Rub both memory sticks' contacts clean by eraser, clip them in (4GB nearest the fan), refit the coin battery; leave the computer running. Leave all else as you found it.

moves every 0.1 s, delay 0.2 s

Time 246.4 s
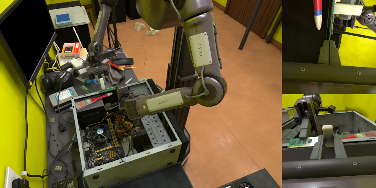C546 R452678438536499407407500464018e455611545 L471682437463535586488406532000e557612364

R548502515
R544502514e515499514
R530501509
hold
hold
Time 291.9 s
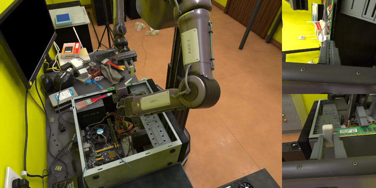C546 R489675461535520408406500465018e466596571 L471682436467534588512594468000e544602352

hold
R489502482491500497500
R479505465483501494500
R483506469486500495500
R493507484493500498500
R499505495
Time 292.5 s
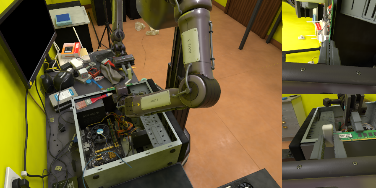C546 R485676453535507407406500465018e466604564 L471682437467534588512594468000e544602352

hold
hold
R486502494
R471502489
R460502485
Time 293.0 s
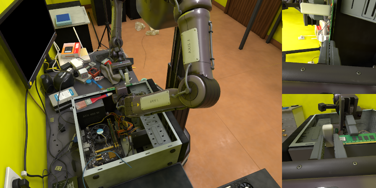C546 R483678449535499406406500465018e466609559 L471681436467534588512594468000e544602352

R461502485
R461502485
R466502487
R494502495
R522502505
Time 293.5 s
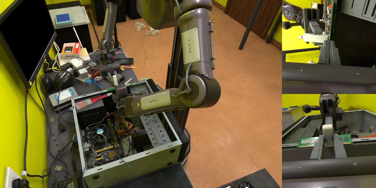C546 R466678443537499407407501463018e460611552 L471681436467534588512594468000e544602352

R540502512
R548502515
R548502515
R542502513
R513502503
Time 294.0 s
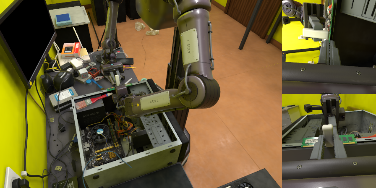C546 R473678446534500406406499466018e463610556 L471681436467534588512594468000e544602352

R483502493
R464502486
R457502483
R457502483
R463502485
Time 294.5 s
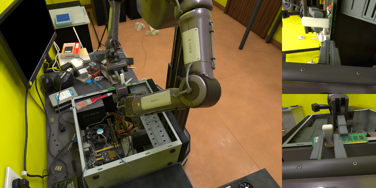C546 R475678446536499407407501464018e463610556 L471681436467534588512594468000e544602352

R490502495
R519502505
R539502512
R547502515
R547502515
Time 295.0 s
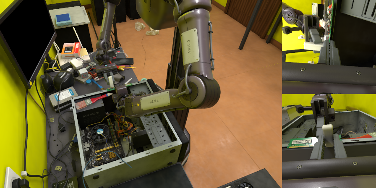C546 R464678442535500406406499465018e460610552 L471682436467534588512594468000e544602352

R540502512
R512502503
R483502493
R464502486
R458502484
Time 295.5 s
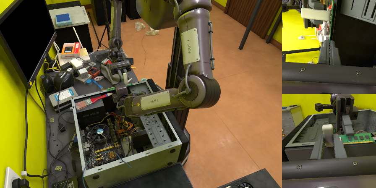C546 R481678448535499406406500465018e465609558 L471681436467534588512594468000e544602352

R456502484
R461502485
R491502495
R521502506
R541502513
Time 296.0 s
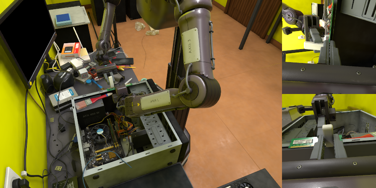C546 R462678441537499407407501463018e458610550 L471681436467534588512594468000e544602352

R548502515
R548502515
R541502513
R513502503
R485502493
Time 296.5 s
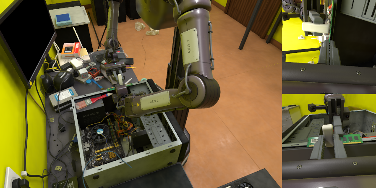C546 R476678447534500406406499466018e463609557 L471681436467534588512594468000e544602352

R466502487
R458502484
R459502484
R465502486
R492502496
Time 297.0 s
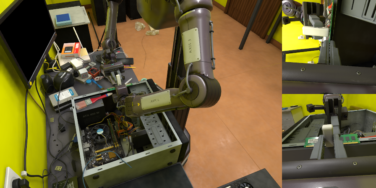C546 R470678444536499407407501464018e460610554 L471681436467534588512594468000e544602352

R520502506
R541502513
R549502515e517500516
R551502516e516500514
R543502513e509498510
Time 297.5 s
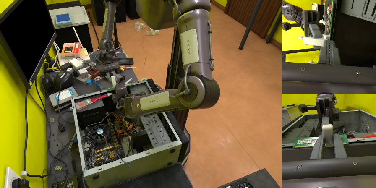C546 R468678444534500406406499466018e461609554 L471682436467534588512594468000e544602352

R513502503e496498499
R484502493
R465502486
R458502484
R456502484
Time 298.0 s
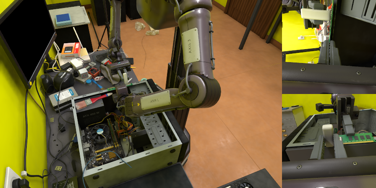C546 R479678448536499407407501464018e463609557 L471681436467534588512594468000e544602352

R464502486
R490502495
R521502505
R540502512
R548502515
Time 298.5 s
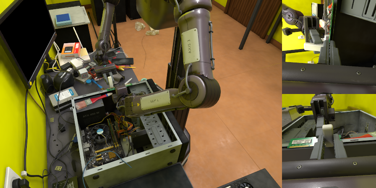C546 R462678442536500407407500464018e458610551 L471682436467534588512594468000e544602352

R548502515
R541502512
R513502503
R484502493
R464502486
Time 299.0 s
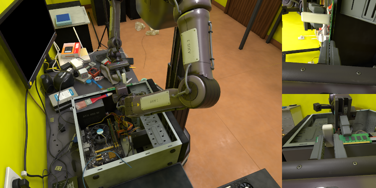C546 R480678448534500406406499466018e464608558 L471682437467534588512594468000e544602352

R456502483
R456502483
R462502486
R490502495
R520502505
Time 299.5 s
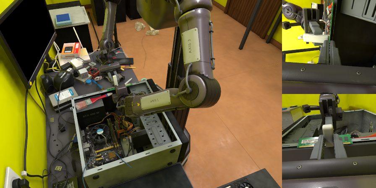C546 R466678443536499407407501464018e458610552 L471681436467534588512594468000e544602352

R540502512
R548502515
R547502514
R543502513
R529502508
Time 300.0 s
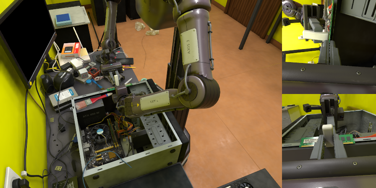C546 R472678445534500406406499466018e461609555 L471682436467534588512594468000e544602352

hold
R508502501
hold
R504502500
R491502495
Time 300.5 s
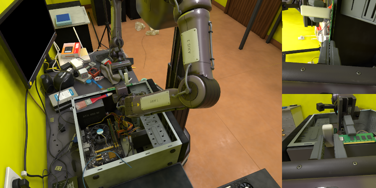C546 R482678449534500406406499466018e464608558 L471682437467534588512594468000e544602352

R475502490
R460502485
R458502484
R458501483
R463502486
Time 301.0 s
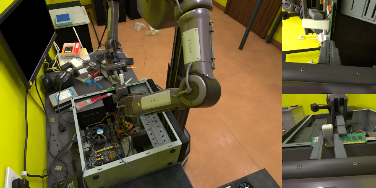C546 R474678446536499407407501464018e461609555 L471681436467534588512594468000e544602352

R491502495
R522502506
R542502513
R549502516
R549502515
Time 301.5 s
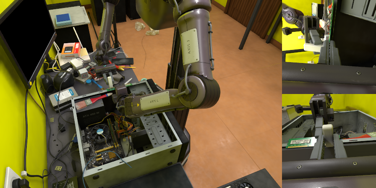C546 R463678442535500406406499465018e458609552 L471682436467534588512594468000e544602352

R542502513
R515502504
R485502493
R466502486
R458502484
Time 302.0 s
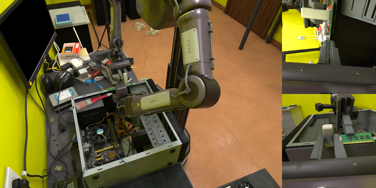C546 R481678449535499406406500465018e463608558 L471682437467534588512594468000e544602352

R459502484
R465501486
R491501495
R521502506e511501510
R542502513
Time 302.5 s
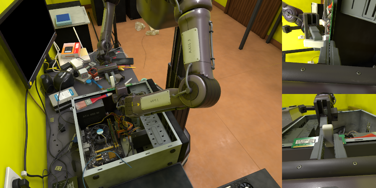C546 R463678442536500407407501464018e457610550 L471681436467534588512594468000e544602352

R549502515
R548502515
R541502512
R512502502
R484502493
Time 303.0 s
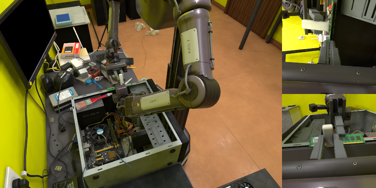C546 R478678447533499406406499467018e464609557 L471682437467534588512594468000e544602352

R465502486
R457502483
R456502483
R462501485
R490501494
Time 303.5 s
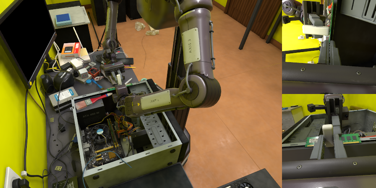C546 R471678445536499407407501464018e460609554 L471681436467534588512594468000e544602352

R521502505
R541502513
R547502515
R547502515
R544501515
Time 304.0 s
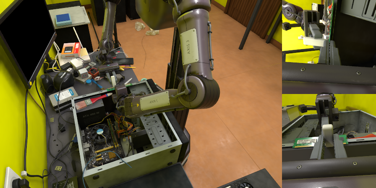C546 R468678444534500406406499466018e460609554 L471682436467534588512594468000e544602352

R535496520505499501500
R524491525509499503500
R515491527513499504500
R512495525515499505500
R508498515510500503500
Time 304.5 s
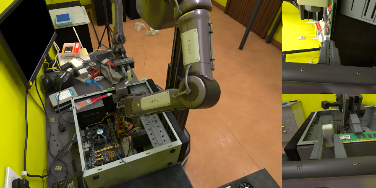C546 R486676454534507406406499466018e464603564 L471682436467534588512594468000e544602352

R503499505503500501500
hold
hold
R497500498 L502490498504496488500
R493500497 L502481496508491475500
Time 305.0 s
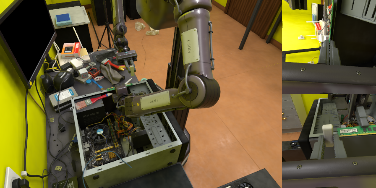C546 R489675461534522409406500465018e463595571 L471682437467534588512594468000e544602352

R491500497 L503482494511488467500
R491500497 L504486494512486464500
R491500497 L503487494513485462500
R492500497499500500500 L503488494514485462500
R495500498 L503490495514485461500
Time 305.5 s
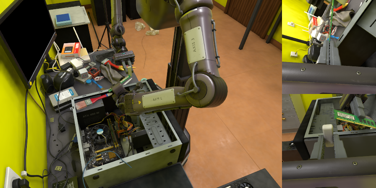C546 R485675459534522409406500465018e462596570 L472675434467535588556582489000e548599350

L503492496513485461500
L502494497513485462500
L501496499513485462500
L501499500514485461500
L501502501514485461500
